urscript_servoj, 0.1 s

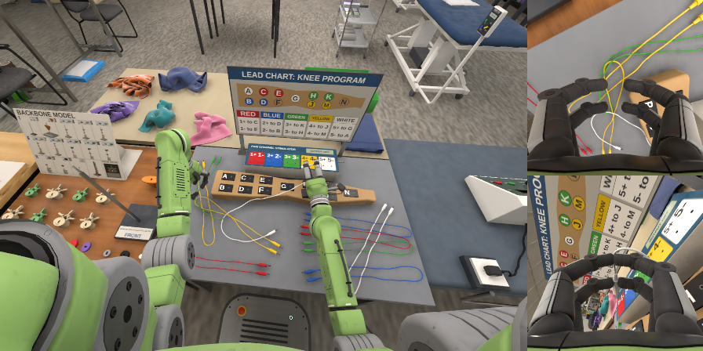R joints -10 -15 10 96 97 3 62, 609 -115 928, 99 13 1, 5 -34 -94, 0, tips 19 -6 132, 18 4 132, -18 10 130, -18 -10 130. L joints 15 -10 59 59 127 138 -90, 491 310 854, 0 0 -100, 93 -38 0, 19, tips 18 18 130, 18 -17 130, -18 -17 130, -18 17 130. Torso joints 706. Base. Camera 105 9 1542, 57 6 -82, 11 -99 0
servoj([-0.1719, -0.2617, 0.1678, 1.6791, 1.6847, 0.0445, 1.0789]) # right
rq_move(255) # right
set_thumb([0.019, -0.006, 0.132]) # right
set_index([0.018, 0.004, 0.132]) # right
set_middle([-0.018, 0.010, 0.130]) # right
set_ring([-0.018, -0.010, 0.130]) # right
servoj([0.2682, -0.1708, 1.0380, 1.0231, 2.2190, 2.4169, -1.5769]) # left
rq_move(217) # left
set_thumb([0.018, 0.018, 0.130]) # left
set_index([0.018, -0.017, 0.130]) # left
set_middle([-0.018, -0.017, 0.130]) # left
set_ring([-0.018, 0.017, 0.130]) # left
set_torso([0.706])
set_base([0.000, 0.000, 0.0000])

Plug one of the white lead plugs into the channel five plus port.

servoj([-0.1382, -0.1720, 0.0209, 1.7434, 1.6450, -0.0166, 1.0533]) # right
set_thumb([0.019, 0.006, 0.123]) # right
set_index([0.018, -0.014, 0.119]) # right
set_middle([-0.018, -0.006, 0.121]) # right
set_ring([-0.018, 0.006, 0.121]) # right
rq_move(216) # left
set_thumb([0.018, 0.018, 0.131]) # left
set_index([0.018, -0.018, 0.130]) # left
set_middle([-0.018, -0.018, 0.130]) # left
set_ring([-0.018, 0.018, 0.130]) # left
